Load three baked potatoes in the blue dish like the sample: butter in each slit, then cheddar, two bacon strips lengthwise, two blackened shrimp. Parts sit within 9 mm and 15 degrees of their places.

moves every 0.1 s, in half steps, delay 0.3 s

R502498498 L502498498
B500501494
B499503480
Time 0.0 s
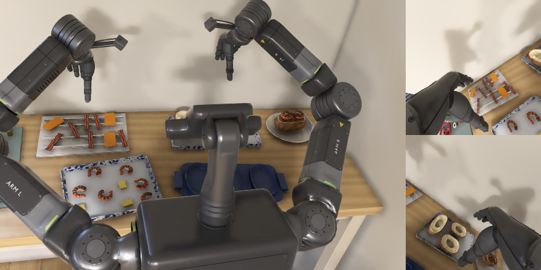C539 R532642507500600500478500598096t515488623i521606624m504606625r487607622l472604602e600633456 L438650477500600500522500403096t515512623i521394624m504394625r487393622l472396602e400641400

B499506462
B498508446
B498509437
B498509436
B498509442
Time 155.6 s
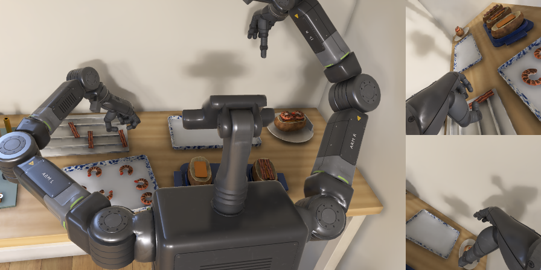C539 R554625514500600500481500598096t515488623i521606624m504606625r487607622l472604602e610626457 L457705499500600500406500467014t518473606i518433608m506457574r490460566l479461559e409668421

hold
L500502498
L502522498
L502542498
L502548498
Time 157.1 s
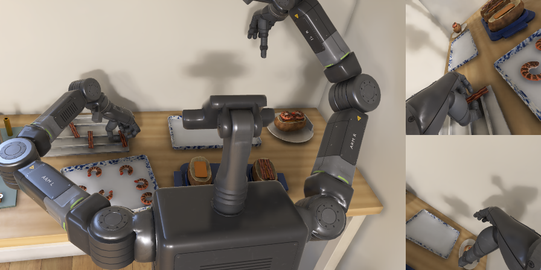C539 R554625514500600500481500598096t515488623i521606624m504606625r487607622l472604602e610626457 L457714498500600500406500466008t517469606i518437608m506457574r490460566l479461559e409672421

Lt500498500i500505500
Lt500500499i500501499
Lt501498498i501503497m500500498r500500498l500500498
Lm500500497r500500497
Lt500496499i500504499m500500497r500500497l501500497
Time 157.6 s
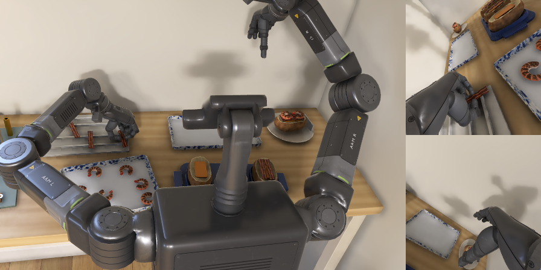C539 R554625514500600500481500598096t515488623i521606624m504606625r487607622l472604602e610626457 L457714498500600500406500466004t517468607i518441609m506457574r490460566l479461559e409672421

L502490498t500497499m500500497r500500497
L502482498i501505498m500500497r500500497l501499498e502486502
L502470500m500500497r500500497l500500498
L500462500
L500458498m500500497r500499498l500499498
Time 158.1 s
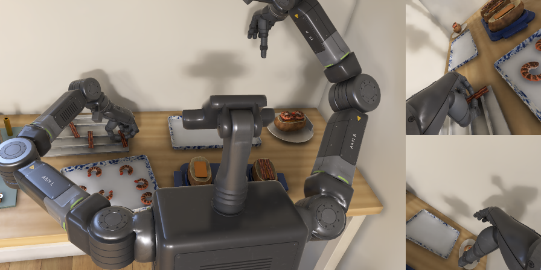C539 R554625514500600500481500598096t515488623i521606624m504606625r487607622l472604602e610626457 L458713498500600500406500466003t518467606i518441608m506457569r490460561l479461556e409671421

L500456498
L500468498
Lm500499499r500499499l500499499
hold
hold
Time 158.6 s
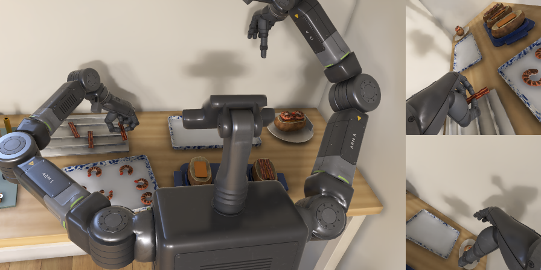C539 R554625514500600500481500598096t515488623i521606624m504606625r487607622l472604602e610626457 L457704499500600500406500466003t518467607i519442608m506457565r490459559l479459553e409667421

L517484491500502500500
L533470483500504500500
L562460473502506500500
L581464464500508502500e509480511
L600470456500508500500e511480513
L608474450500508500500e517480519
